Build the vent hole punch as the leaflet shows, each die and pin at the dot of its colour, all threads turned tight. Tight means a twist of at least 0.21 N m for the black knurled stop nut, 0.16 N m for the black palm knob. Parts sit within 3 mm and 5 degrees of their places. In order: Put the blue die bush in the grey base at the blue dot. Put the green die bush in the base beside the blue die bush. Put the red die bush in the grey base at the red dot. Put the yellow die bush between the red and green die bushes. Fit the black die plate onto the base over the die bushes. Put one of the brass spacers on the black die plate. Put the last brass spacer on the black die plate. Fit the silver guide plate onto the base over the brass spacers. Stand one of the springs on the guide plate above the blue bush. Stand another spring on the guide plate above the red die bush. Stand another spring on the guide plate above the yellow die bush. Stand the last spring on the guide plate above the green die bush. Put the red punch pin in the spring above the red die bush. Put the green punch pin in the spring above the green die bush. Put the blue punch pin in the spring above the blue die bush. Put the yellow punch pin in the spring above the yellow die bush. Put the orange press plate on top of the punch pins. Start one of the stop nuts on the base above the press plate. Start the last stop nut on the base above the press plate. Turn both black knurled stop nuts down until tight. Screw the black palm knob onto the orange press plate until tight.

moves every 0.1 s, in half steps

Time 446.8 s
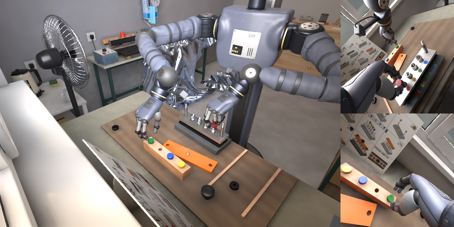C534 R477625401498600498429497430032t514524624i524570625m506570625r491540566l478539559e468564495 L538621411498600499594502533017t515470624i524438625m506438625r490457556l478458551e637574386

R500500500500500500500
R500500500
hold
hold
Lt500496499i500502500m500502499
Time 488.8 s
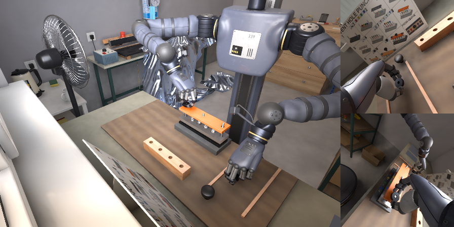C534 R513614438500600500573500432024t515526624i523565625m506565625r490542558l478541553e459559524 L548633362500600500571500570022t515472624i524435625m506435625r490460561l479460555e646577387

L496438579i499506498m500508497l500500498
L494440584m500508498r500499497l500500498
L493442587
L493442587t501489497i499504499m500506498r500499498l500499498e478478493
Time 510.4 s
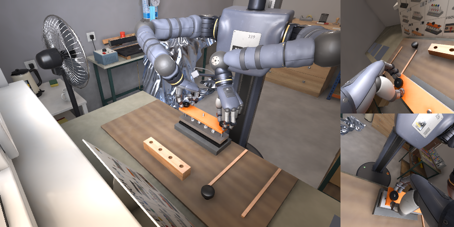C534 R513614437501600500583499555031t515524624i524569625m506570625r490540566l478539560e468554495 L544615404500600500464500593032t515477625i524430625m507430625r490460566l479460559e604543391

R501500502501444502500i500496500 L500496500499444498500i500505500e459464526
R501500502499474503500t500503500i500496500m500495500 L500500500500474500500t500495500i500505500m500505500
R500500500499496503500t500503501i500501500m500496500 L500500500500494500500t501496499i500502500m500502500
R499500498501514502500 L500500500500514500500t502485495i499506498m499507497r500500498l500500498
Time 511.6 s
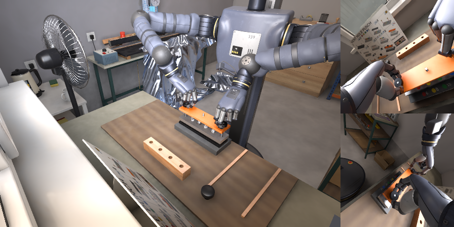C534 R512614437499600501583501444021t514529623i523566625m506562624r490540560l479539555e461548517 L545614404501600500572500570021t516471624i524435625m506434625r490460559l479460554e627535387

R502500504497574499500t505520494l500500498e502448535 L500498500501574502500m500509497l500499498
R502500504499562498500m500493497r500501497l500501498 L500500500501562502500t500482495r500499498l500499498
R502500504500560500500t504519494i499490497m500494498r500501498l500501498 L502500499500558500500t500485496i499506499m500508498r500499498
R504500503500556500500t504518495m500495498e505476506 L502500499500556500500t500484495m500508497l500499499
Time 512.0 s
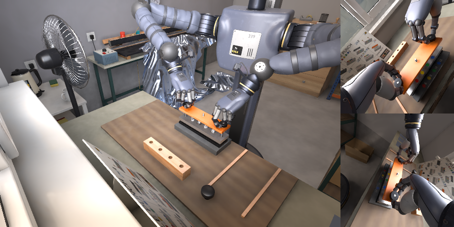C534 R512614438500600500549500413021t514528624i523566625m505562624r490541557l479540552e462537522 L545614404501600500595499530022t515471624i524435625m506433625r490459557l478459551e638535387

R504500503500554500500t504517495i499491498r500501499l500501499e496512509 L500500500502554499500t500488497i499504499m500507498r499499499
R504500503500554500500t505516495i499492498m500495498r500501499e493532504 L500500500500554500500r499498499
R504500503500554500500t505515496m500496498l500501499 L500500500500554500500t499489497m500506498
R504500503500554500500r499501499 L502500499500554500500t500487496e513534491
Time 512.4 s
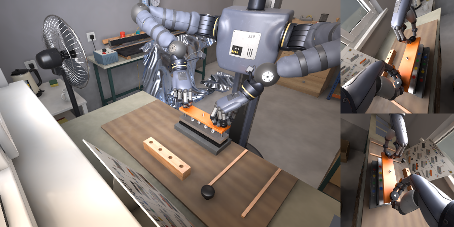C534 R512614438501600500512500401021t514528624i524566625m505563624r490542556l478541551e461541523 L545614404501600500600499492023t515473624i524436625m506434625r490457556l478458551e640532388

R504500500501556502500t505515496 L502500499501556502500t500485496i499505499m500506498e520572483
R504500500501556502500m500494498 L502500499501558502500t500482495m500507498e516586483
R504498500498558501500t505516495i499491497r500501500 L502500499500558500500i499506498m500508497e504584487
R504500500500572500500 L500500500500572500500e483590489
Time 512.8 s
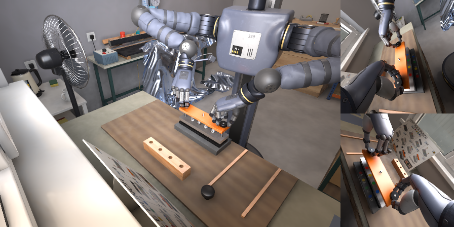C534 R512614438500600500470500405021t514528624i524566625m505563624r490543556l478542551e462543517 L545614404500600500588499452022t515472624i524436625m506434625r490457556l478458551e643547385

R504500500500590500500 L502500499500592500500t500483495
R506500499501604502500t506517495i498490498 L501500497500606500500
R506500499501610502500t506518494e549508382 L499500498500612500500
R505500497501614502500t506519494i498489497e557494389 L499500498502614499500e395514507
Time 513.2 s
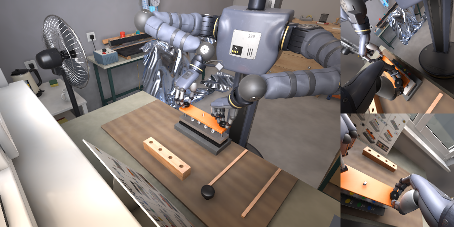C534 R513615439501600500413501451021t514529623i523567625m505563624r490543556l478542551e468544496 L545615404499600500530500405022t516472624i524435625m506434625r490457556l478458551e630559384

R505500497501614502500i499489497e568462401 L499500498501616497500
R504498495501596502500e562456425 L498500501499598498500e406492515
R503498492501566502500t505517495e542466456 L496500502499566498500
R501498493500536500500 L496500502499536498500
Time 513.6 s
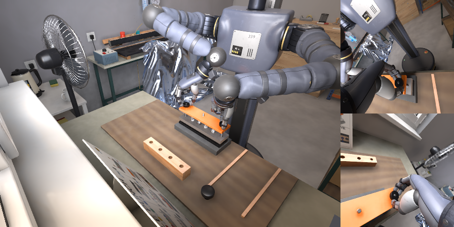C534 R513614439500600501400500510021t514529623i524567625m505563625r490543556l478542551e479537481 L545615403499600500471500404022t516472624i524435625m506434625r490457556l478458551e612558387

R501498493498514501500 L497500504499516498500t498483494
Rt506516495i498490497
hold
Rt506514496i499491498m501495498 Li499507498
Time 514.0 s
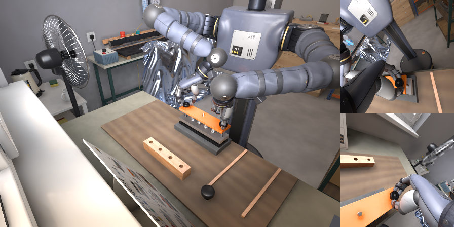C534 R513614439500600500401500513021t514529623i523567625m505563625r490543556l478542551e480537480 L545615404500600500468500405022t516472624i524435625m506435625r490457556l478458551e610558387

Rt503507498i500495499m500498499 L501498502t499491498i499503499m500503499
R501498497500496500500t499500500i501500500m499500500 L503498501499498498500t500500501i500499500m500499500
R501498497500488500500t500498500i500501500m500501500 L504500498499488498500t500501500i500498500m500498500e512494496
R499500498499476498500t500497500i500503500m500503500 L504500498500476500500t500502500i500497500m500497500
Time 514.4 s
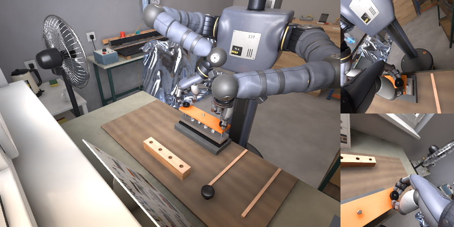C534 R513614438500600501400500507024t513527624i524568626m505565625r490543556l478542551e480537480 L545615403500600500473500404026t516474625i524433625m506432625r490457556l478458551e611558387

R499500498499448498500t500496500i500504500m500504500e486484525 L503500501500450500500t500503499i500496500m500497500
R499500498500414500500i500503500 L504500503499416498500i500497500
R498498501498394501500t500498500i500501500m500502500e459478573 L504500503500394500500t499502500m500498500r500502502l500501502e598494485
R499498503500388500500t501499500m501503500r500498504l500499503 L504500503500386500500t499502500i500499500r500501504l500501503
